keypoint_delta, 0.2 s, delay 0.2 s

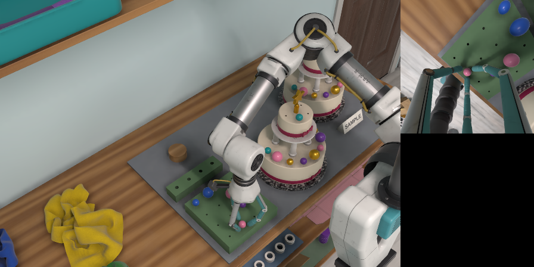R 73 1090 716, 0 100 0, 55 0 84, 28, tips 0 -20 200, 18 10 199, -17 10 200. Camera 1158, -3 71 70, 100 4 0

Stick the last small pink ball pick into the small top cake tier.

R500501500506499510493499490t500506500i496497500m505497500
